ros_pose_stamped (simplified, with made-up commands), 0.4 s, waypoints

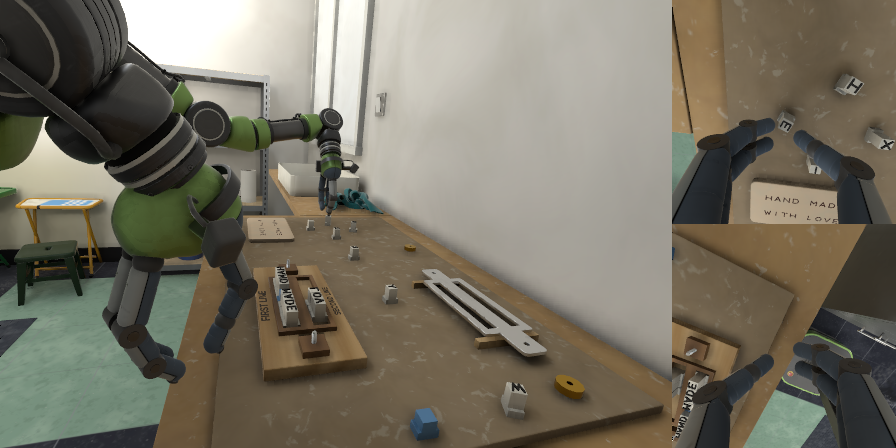R 405 -289 899, 0 0 -100, -86 -51 -1, 21, tips 0 -20 145, 12 18 147, -12 19 147. L 686 373 867, 0 5 -100, 2 -100 -5, 20, tips 0 19 145, 12 -18 147, -12 -18 147. Base. Camera 446 -552 1080, 27 93 -27, 96 -26 7
right_pose: {position: {x: 0.4045, y: -0.2886, z: 0.8989}, orientation: {x: -0.869, y: 0.494, z: -0.001, w: 0.002}}
right_gripper: {position: 0.0214}
right_thumb: {thumb_x: 0.0000, thumb_y: -0.0198, thumb_z: 0.1453}
right_index: {index_x: 0.0115, index_y: 0.0184, index_z: 0.1466}
right_middle: {middle_x: -0.0115, middle_y: 0.0188, middle_z: 0.1467}
left_pose: {position: {x: 0.6864, y: 0.3729, z: 0.8672}, orientation: {x: -1.000, y: -0.008, z: -0.001, w: 0.025}}
left_gripper: {position: 0.0203}
left_thumb: {thumb_x: 0.0000, thumb_y: 0.0191, thumb_z: 0.1454}
left_index: {index_x: 0.0115, index_y: -0.0182, index_z: 0.1468}
left_middle: {middle_x: -0.0115, middle_y: -0.0184, middle_z: 0.1466}
base: {forward: 0.0000, left: 0.0000, turn_left: 0.000}

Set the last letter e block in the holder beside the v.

right_pose: {position: {x: 0.4046, y: -0.2884, z: 0.8990}, orientation: {x: -0.869, y: 0.494, z: -0.001, w: 0.002}}
right_gripper: {position: 0.0212}
right_thumb: {thumb_x: 0.0000, thumb_y: -0.0199, thumb_z: 0.1453}
right_index: {index_x: 0.0115, index_y: 0.0180, index_z: 0.1465}
right_middle: {middle_x: -0.0115, middle_y: 0.0189, middle_z: 0.1467}
left_pose: {position: {x: 0.6834, y: 0.3719, z: 0.8419}, orientation: {x: -0.999, y: -0.026, z: 0.000, w: 0.021}}
left_thumb: {thumb_x: 0.0000, thumb_y: 0.0188, thumb_z: 0.1454}
left_index: {index_x: 0.0115, index_y: -0.0178, index_z: 0.1467}
left_middle: {middle_x: -0.0115, middle_y: -0.0178, middle_z: 0.1464}
base: {forward: 0.0000, left: 0.0002, turn_left: 0.000}
